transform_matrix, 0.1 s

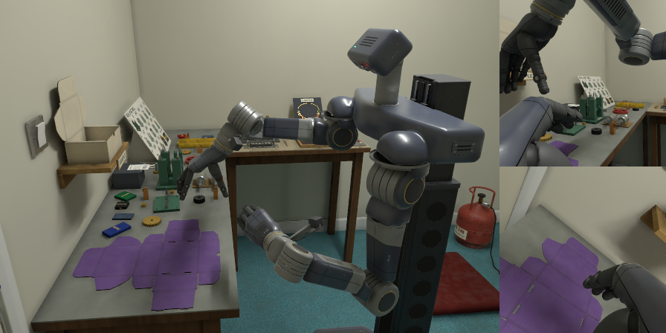R 531 33 1016, 0 0 -100, 100 0 0, 96, tips 15 -12 123, 21 106 124, 4 106 125, -13 107 122, -28 104 102. L 366 78 938, -15 -82 -55, -62 51 -59, 96, tips 15 12 123, 21 -106 124, 4 -106 125, -13 -107 122, -28 -104 102. Base. Camera 492 1001 1466, -8 -93 -36, -100 9 0
right matrix: 0.000 1.000 -0.002 0.531 1.000 0.000 -0.001 0.033 -0.001 -0.002 -1.000 1.016; gripper: 0.096; thumb: 0.015 -0.012 0.123; index: 0.021 0.106 0.124; middle: 0.004 0.106 0.125; ring: -0.013 0.107 0.122; little: -0.028 0.104 0.102
left matrix: -0.767 -0.625 -0.146 0.366 -0.255 0.505 -0.825 0.078 0.589 -0.595 -0.547 0.938; gripper: 0.096; thumb: 0.015 0.012 0.123; index: 0.021 -0.106 0.124; middle: 0.004 -0.106 0.125; ring: -0.013 -0.107 0.122; little: -0.028 -0.104 0.102
base: 0.000 0.000 0.000

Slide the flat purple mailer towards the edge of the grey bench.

right matrix: 0.000 1.000 -0.002 0.531 1.000 0.000 -0.002 0.033 -0.002 -0.002 -1.000 1.016
left matrix: -0.834 -0.540 -0.110 0.378 -0.258 0.559 -0.788 0.082 0.487 -0.629 -0.606 0.947
